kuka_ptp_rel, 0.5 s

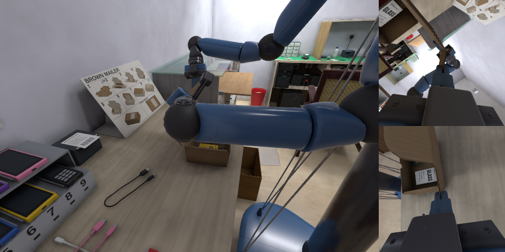R joints 6 23 74 34 -110 -95, 532 -144 992, -18 55 -82, 98 16 -11, 2. L joints 15 -5 97 79 -86 48, 467 93 1061, 33 -92 -19, 70 11 70, 2. Torso joints 827. Base. Camera 266 567 1266, 34 -79 -51, -93 -37 -3

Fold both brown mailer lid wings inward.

R: PTP_REL {A1 0.02, A2 -0.03, A3 0.06, A4 0.01, A5 -0.03, A6 -0.01}
R: GRIP(0.2)
L: PTP_REL {A1 0.21, A2 -2.66, A3 -2.07, A4 4.23, A5 3.25, A6 -23.07}
L: GRIP(0.3)
